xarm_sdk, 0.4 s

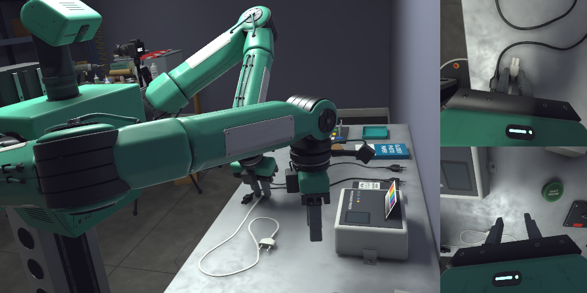R 632 18 105, -1 0 -100, 40 -92 0, 44. L 399 287 18, 0 37 -93, 100 -2 -1, 18. Camera 852 -614 498, -51 80 -31, 86 50 -12
right.set_servo_cartesian([632.3, 18.0, 105.3, -179.9, 0.3, 23.7])
right.set_gripper_position(340)
left.set_servo_cartesian([399.5, 286.8, 18.0, -179.2, -21.7, 88.3])
left.set_gripper_position(142)

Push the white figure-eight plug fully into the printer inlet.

right.set_servo_cartesian([631.9, 17.7, 105.8, -179.9, 0.3, 23.7])
left.set_servo_cartesian([450.3, 268.8, 43.3, -179.4, -21.5, 64.2])
left.set_gripper_position(2)
